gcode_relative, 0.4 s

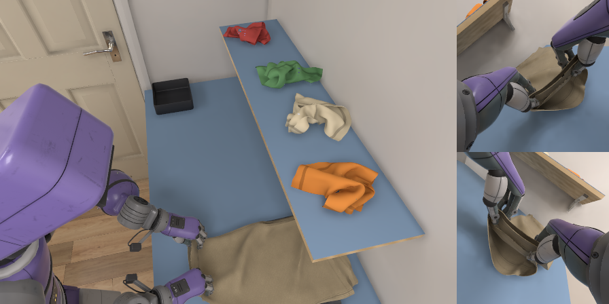R 348 7 839, 35 10 -93, 89 26 37, 0, tips 15 40 125, 23 53 127, 5 51 127, -13 47 122. L 347 123 847, 19 -5 -98, -95 22 -20, 0, tips 18 -43 124, 23 -57 125, 4 -54 124, -12 -51 122. Base. Camera 384 -259 1700, 13 64 -76, 97 -23 -3

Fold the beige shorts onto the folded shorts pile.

T1 G91 G1 X1.3 Y-2.1 Z10.8 A-0.4 B1.0 C-0.5 S0.0
T2 G91 G1 X2.2 Y0.3 Z4.9 A-0.2 B-0.3 C0.2 S0.0
